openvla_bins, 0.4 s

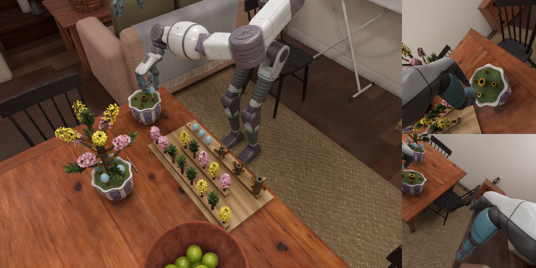R -377 -665 1569, 1 65 76, -75 51 -42, 119, tips 21 -14 152, 30 130 154, 6 130 155. L -236 -216 1384, 17 79 60, 80 -46 38, 13, tips 22 -35 153, 23 -81 155, 9 -54 83. Base. Camera 1866, -1 -65 -76

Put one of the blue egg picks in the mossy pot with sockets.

128 128 128 128 128 128 255 128 128 128 128 128 128 128 128 128 128 133 134 128 128 128 0 128 128 128 128 128 128 128 128 128 128 128 128
